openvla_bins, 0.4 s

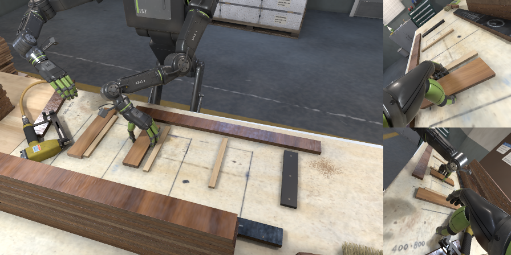R -496 -141 1110, 15 78 61, 82 25 -52, 78, tips 15 0 124, 21 93 125, 4 93 125, -12 93 121, -28 95 107. L -188 54 1069, 1 82 58, -97 -14 22, 60, tips 15 -11 124, 21 -86 126, 4 -87 125, -12 -87 122, -28 -82 110. Camera 785, 0 -73 -68

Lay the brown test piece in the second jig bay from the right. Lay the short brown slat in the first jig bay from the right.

128 128 128 128 128 128 208 128 128 128 128 128 128 128 128 128 128 128 128 128 128 128 129 126 126 124 141 114 169 129 130 128 128 130 128 128 130 128 128 130 128 128 126 128
